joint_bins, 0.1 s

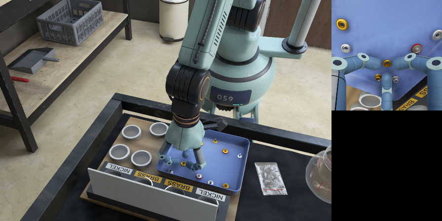R joints 15 23 106 5 39 -10, 447 -126 21, 0 0 -100, 99 -15 0, 21, tips 0 -19 132, 16 9 132, -16 9 132. Torso joints 105. Base. Camera 982 -84 668, -74 -12 -66, -16 99 0

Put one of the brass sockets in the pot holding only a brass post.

128 129 128 128 127 128 38 128 128 128 128 128 128 128 128 128 128 128 128 128
